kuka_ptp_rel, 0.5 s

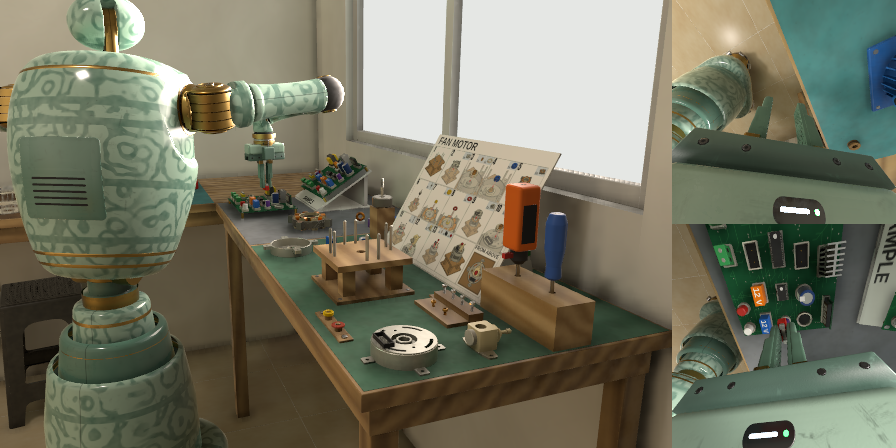R joints 111 51 -108 110 -116 93 -6, 489 -243 94, 0 0 -100, 58 -81 -1, 10. L joints 91 60 -83 123 120 -111 -1, 433 254 95, 0 0 -100, 99 -17 0, 32. Torso joints 238. Base. Camera -1163 -739 389, 96 16 -24, 17 -99 -1

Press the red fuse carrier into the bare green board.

R: PTP_REL {A1 -2.91, A2 -11.89, A3 1.87, A4 -15.84, A5 2.28, A6 -0.33, A7 -1.48}
R: GRIP(0.0)
